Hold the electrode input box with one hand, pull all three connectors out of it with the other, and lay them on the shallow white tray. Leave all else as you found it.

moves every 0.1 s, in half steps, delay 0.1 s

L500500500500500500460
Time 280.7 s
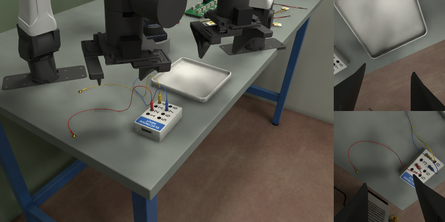C537 R479571370498600502595501532075 L529570397501600502595498531075

R503500499504504500500 L497500497496504500460
R505502498510512498500 L492500492488512502460
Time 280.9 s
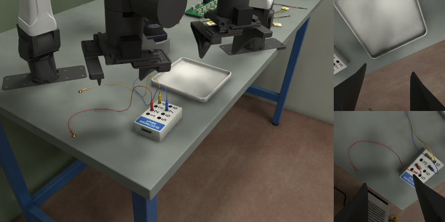C537 R479571370498600502595501532075 L529570397501600502595498531062

R510502496514522497500 L488500488480520502466
R512504492517528496500 L482498486474526504500
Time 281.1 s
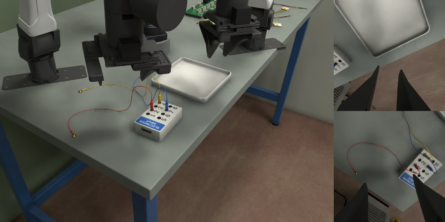C537 R480571370500600506596499527075 L528571396500600497596500527022

R514504488519528497500 L479498483472528506500
R516504487521530496500 L475500481472528506500
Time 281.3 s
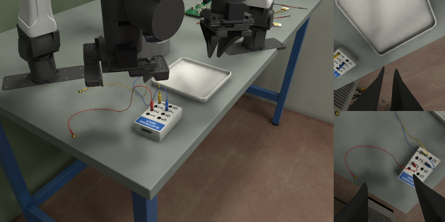C537 R481571370501599512598496518075 L526570394498599489598504518017

R519506486521530496500 L474504480471528503500
R519508486521530496500 L472504478471528503500
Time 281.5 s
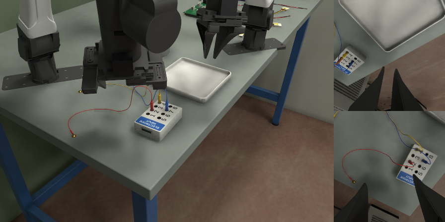C537 R482572368504598518599494509075 L524571392495598480599507509017

R520510484521530496500 L472506478471528503500
R520512482523530497500 L471506477470528505500
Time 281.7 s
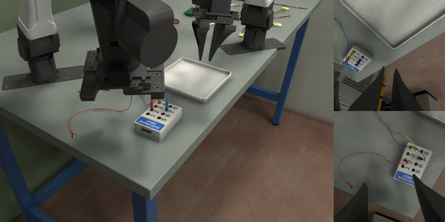C537 R484573367507597524600493499075 L521571390492596472600508499017

R520514482523530497500 L471508477472530506500
R521514485521530496500 L469508476472530504500
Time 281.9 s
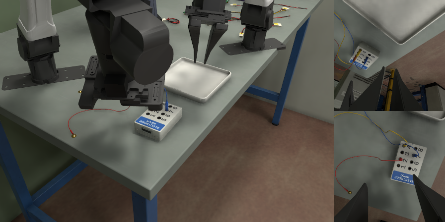C537 R486574365511595530599492489075 L518572388487592464599510489017

R521512487521530496500 L471508477471528503500
R520512484521530496500 L472506480471528503500
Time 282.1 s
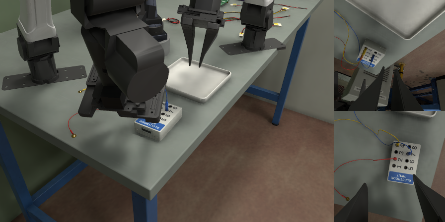C537 R488575364515592535597492479075 L515573386482589457597510479017

R518514484521530496500 L475504483470528505500
R519514486521532496500 L476504484470528505500
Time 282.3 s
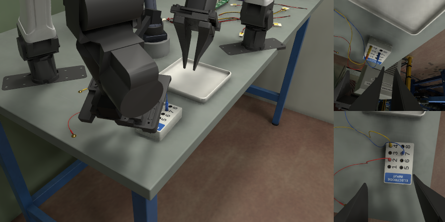C537 R490576363520590540595492469075 L513574384477584451595509469017

R518514488521530496500 L479506487472528504500
R515514491519526497500 L481506488475524503500
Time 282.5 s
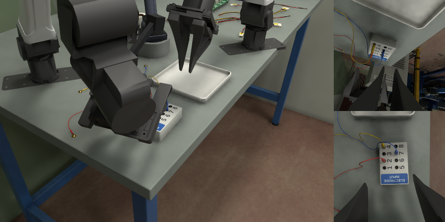C537 R491578362526587543591493459075 L511575382471579446591507460017

R509512495514518497500 L487504490481518503500
hold
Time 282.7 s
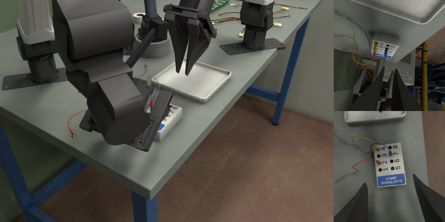C537 R493579361530584546588495452075 L509575381466574443588504453017

R501504498504504500500 L496498500
hold
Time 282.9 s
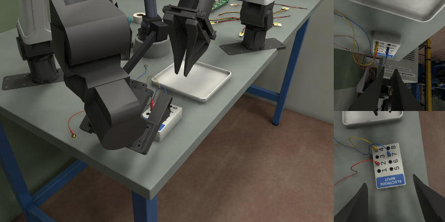C537 R493579361531583546587495450075 L509576381464573442587504451017

hold
R500514500 L497498501
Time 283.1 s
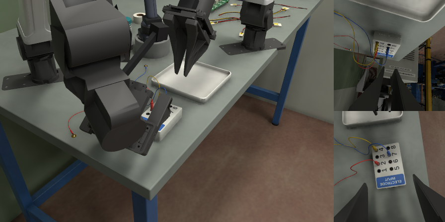C537 R493579361531583547587495450075 L509576381464573442587503451017

R500536504 L496502498
R497552503503504499500 L495504496500502500500
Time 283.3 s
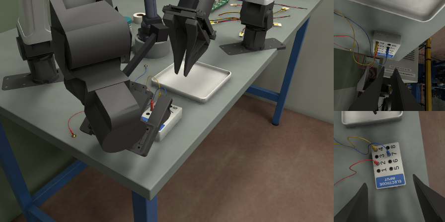C537 R493580361531583546587495450075 L509576381464573442587503451017

R496554500 L491508496503502499500
R497550501 L489512495
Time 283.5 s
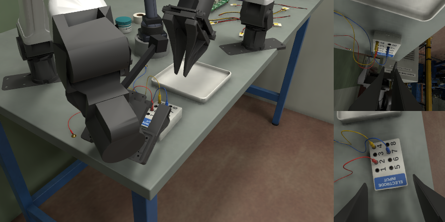C537 R492586361532583547586495449075 L508576380464573442587504451017

R499544502503502499460 L491514490505500498500
R499534502503502499460 L489514489
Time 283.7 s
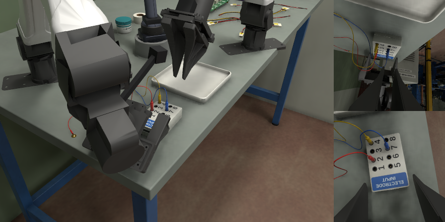C537 R492590361532583546586495449075 L508577380465574443587503451017

R499520502502502501460 L483514489504502500500
R497512501501500503490 L489514491506502500500
